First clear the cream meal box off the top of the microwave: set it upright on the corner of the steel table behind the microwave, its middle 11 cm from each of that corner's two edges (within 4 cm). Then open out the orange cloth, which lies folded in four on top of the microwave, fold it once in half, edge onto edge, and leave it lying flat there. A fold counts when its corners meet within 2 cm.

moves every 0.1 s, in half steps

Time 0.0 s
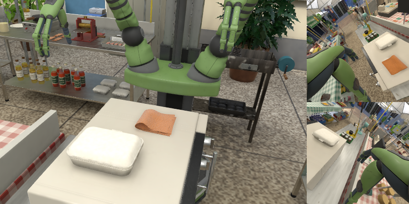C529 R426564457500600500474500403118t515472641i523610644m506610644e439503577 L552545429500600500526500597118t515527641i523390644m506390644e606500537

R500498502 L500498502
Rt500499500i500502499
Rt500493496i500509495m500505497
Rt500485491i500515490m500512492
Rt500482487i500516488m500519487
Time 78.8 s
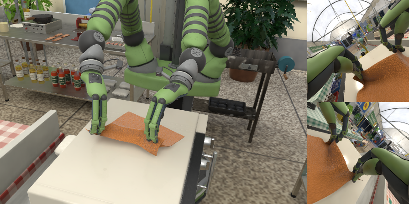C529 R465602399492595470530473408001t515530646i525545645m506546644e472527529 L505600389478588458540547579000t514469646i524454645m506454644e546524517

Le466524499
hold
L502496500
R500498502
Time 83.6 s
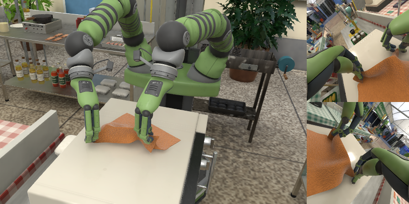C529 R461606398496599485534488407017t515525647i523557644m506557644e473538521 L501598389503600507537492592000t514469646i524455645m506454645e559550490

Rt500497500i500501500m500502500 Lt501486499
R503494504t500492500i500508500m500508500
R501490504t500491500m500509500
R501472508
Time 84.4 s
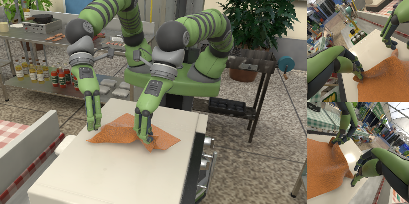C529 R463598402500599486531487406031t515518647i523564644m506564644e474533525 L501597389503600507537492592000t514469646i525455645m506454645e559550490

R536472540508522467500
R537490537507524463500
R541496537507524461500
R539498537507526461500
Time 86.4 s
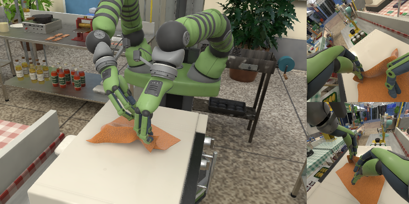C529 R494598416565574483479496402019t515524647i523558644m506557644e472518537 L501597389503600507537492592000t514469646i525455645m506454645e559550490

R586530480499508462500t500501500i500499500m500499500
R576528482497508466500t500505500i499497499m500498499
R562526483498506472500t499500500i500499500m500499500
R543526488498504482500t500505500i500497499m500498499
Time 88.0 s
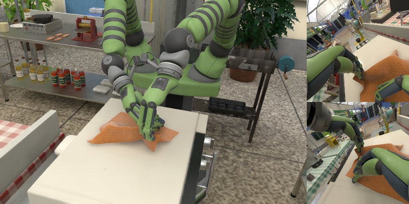C529 R509607419579558479474500404012t515528647i523554644m506555644e467523533 L503598391494599484537517591000t514469646i525455645m506454645e569530499

R494502543m500499500 L509502521466500515500
R495502541 L506502517473500512500
R495502535 L506500513479500509500
R498502527 Lm500506497
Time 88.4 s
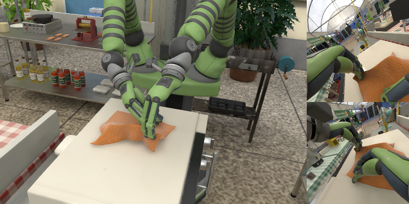C529 R508607424579558478474500404012t515528647i523554644m506555644e466520537 L503598392488594469535533588000t514469646i525455645m506454645e566521508

hold
Rm499498500
L502498502
hold
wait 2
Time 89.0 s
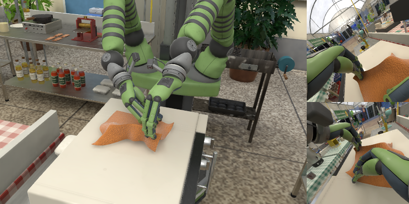C529 R508607425579558478474500404012t515528647i523554644m506555644e465519538 L504598392487594468535534587000t514469646i525455645m507454645e564520510

R504504516 L506508513496498501500
R506504527 L511518525494498503500
R511504539m500497499 L515526536494496503500
R514504543 L517526538498494500500
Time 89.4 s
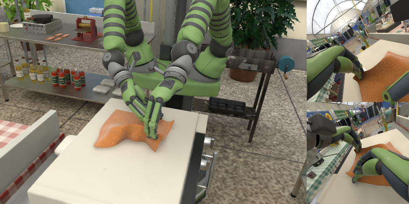C529 R509607429579558478474500404011t515528647i523554644m506554644e465517539 L505601396486593466533537587000t514469646i525455645m507454645e558518515

R518504542 L517524534506494497500
R517502538 L514522526517494494500
R516502532 L510518517525496491500
R513502524m500499500 L507514509531498488500
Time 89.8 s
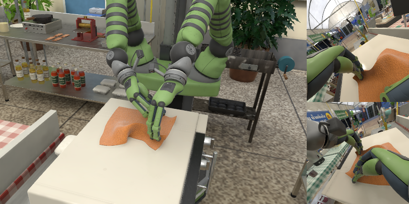C529 R511607434579558478474500404011t515528647i523554644m506554643e466515542 L507606400491596474532527591000t514469646i525455645m507454645e559517516

R510502517 L505506503535498487500
L502504498539500487500
R503502508 L499504496543500486500
R501502506 L497506494543500488500
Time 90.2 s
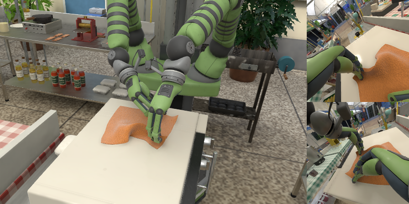C529 R512607435579558478474500404011t515528647i523554644m506554643e466514543 L508607400499600495532505595000t514469646i525455645m507454645e570524504

L497506494537500489500
L497506496529500492500
L500506500517502494500
Rm501500500 L500506502510500497500
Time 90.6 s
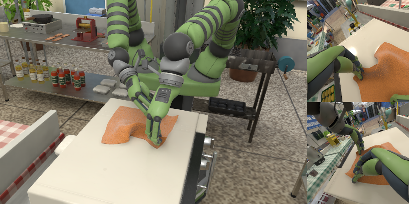C529 R512607435579558479474500404011t515528647i523554644m506554643e466514543 L508607400504599511533488594000t514469646i525456645m507454645e569534496

hold
hold
Rm499500501
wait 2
Rm499501500 L500504500t501490500i497506497m499503498
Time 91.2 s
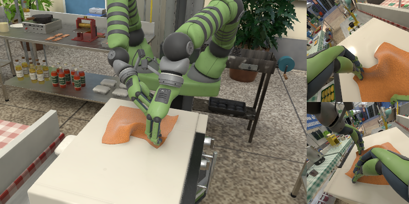C529 R512607436579558479474500403011t515528647i523554644m506554644e466514543 L508607400504599512532487594000t514469646i525456645m507454645e569535496

L498504498498500500500t501495500i498499498m499499499
L497504494496500501500t501504500i499489499m500491499
L497504492t501499500i499494499m500496499
L497502492494500501500t501505500i499490499m500491499
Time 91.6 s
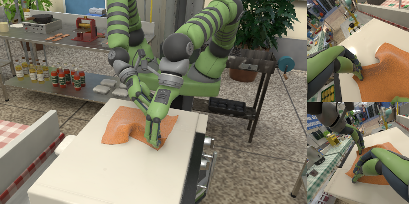C529 R512607436579558479474500403011t515528647i523554644m506554643e466514543 L508607399504599511532488594007t514471646i523449644m506448644e568535495

L497502492494500501500t501503500i499494499m500497500
L497502492492500501500t501509500i500488499m500492500
Rm500501501 L497502492t501506500i500496500m500497500
L495502495494500503500t500511500i501494501m500493500
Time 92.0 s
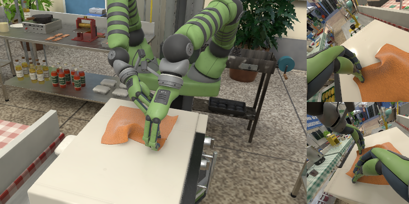C529 R512607436579558479474500403011t515528647i523554644m506554643e466514543 L507607398503600508533491594022t515477647i523439643m506442643e568535495

L495502495494500503500i500499501m500496500
L495502495t500513499i500492500m500491500
Rm500501501 L497502492494500501500t500508499i500495500m500496500
L497502492t500511499i501488501m500492500
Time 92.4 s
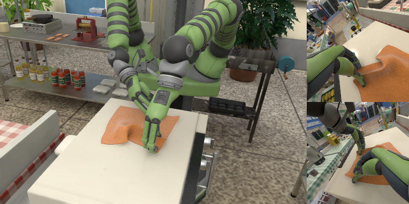C529 R512607436579558479474500403011t515528647i523554644m506554644e466514543 L506608396502600506533494594040t515489646i523434643m506434643e568536495

L497502492
L497502492t500512498i500486500m500490500
Rm500501501 L497502492498500500500t500502499i500489500m500495500
L497502492t500502500i500485500m500492500
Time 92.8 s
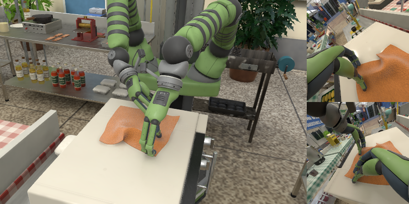C529 R512607436579558479474500403011t515528647i523554644m506554644e466514543 L506607394501600505533495594059t515497645i523422643m506425643e567537495

L497498494496498501500m500494500
L497482496t500501500i500492501m500494501
L501460504t500503499i500493500m500493500
L506436515t500504499i500496500m500496500
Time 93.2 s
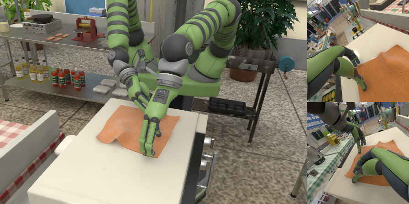C529 R512607436579558479474500403011t515528647i523554644m506554644e466514543 L506604394501600504532496595070t515499645i523411644m506417644e567537495

Rm500502501 L512424529i500503500m500498500
L515432536i500506500
L514448532
L511468523i500503500
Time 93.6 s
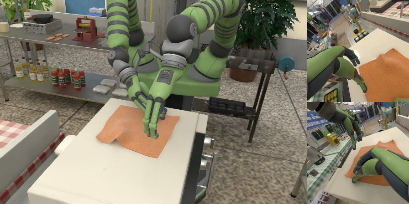C529 R512607436579558479474500403011t515528647i523554644m506554644e466514543 L508595398501600503532497595071t515502645i523415643m506416644e570530499

hold
hold
hold
R498498502
R488484504500500502500 L501500504500502500500t500505499i500495500m500495500
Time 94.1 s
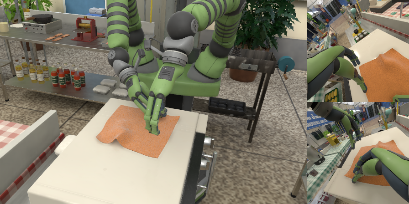C529 R512607436579558479474500403011t515528647i523554644m506555644e466514543 L508593399501600503532497595070t515502645i523417644m506416644e571528500

R476466501501500504500t500497500i500503500m499505501 L501500508
R459452495504500514500t500491500i500509500m499511500 L504500512m500496500
R448448491507500523500t500485500i500514500m500514500e484480528 L504500514500502500500
R443458483511500535500t500482499i500517500m500515499 L504500514e514496500
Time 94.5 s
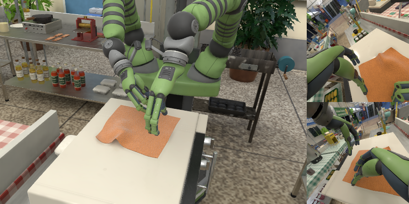C529 R505601435574565481474501403034t515517647i523565644m506567644e463511547 L509593400501600503533496594080t515507644i523412644m506412644e572527501

R442470478512502541500t500481499i500518500m501515500 L504502514500502500500
R446480475512502545500t500482498i500518500m500516500 L506502515498502500500
R446484475514504545500t500484498i500515500m500515500 L506502517498504500500
R448484477514502546500t500490498 L507502519
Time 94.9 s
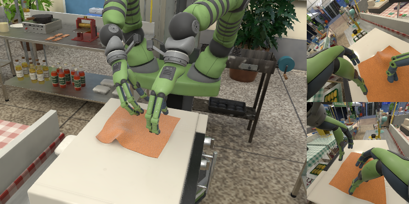C529 R495599431556582485473502404075t515496645i523586644m506586644e471509548 L509594403501600503535497594080t515507644i523412644m506412644e574525502

R448484477514502546500 L507502519498504502500
R448486477514502546500e622532473 L507502519
R448486477512504545500e619544468 L507502519500504500500
R448486477512502545500e616556462 L504502516
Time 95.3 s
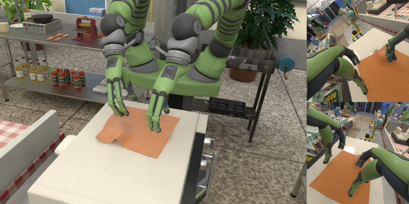C529 R485597427533594492471502404080t515493644i523588644m506589644e491513545 L510595405501600502537498593080t515507644i523412644m506412644e576523504

R450486476512502545500e603564458 L504500514500504500500
R453486478514502545500e591570455 L502500514
R457488480512502543500e575572456 L502500514
R463490483511502535500e557564462 L502500512
